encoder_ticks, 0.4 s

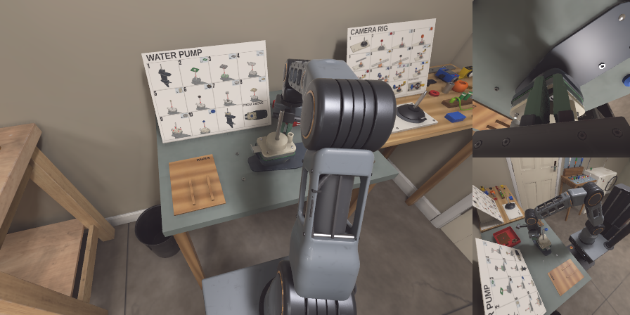R joints 18 25 90 1 66 -171, 520 -147 98, -2 3 -100, -47 -88 -2, 9. Torso joints 424. Base. Head -14 49. Camera 16 147 590, 64 -16 -75, -25 -97 0
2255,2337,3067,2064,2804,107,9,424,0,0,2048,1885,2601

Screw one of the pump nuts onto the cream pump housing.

2265,2327,3081,2063,2799,510,0,424,0,0,2048,1886,2601
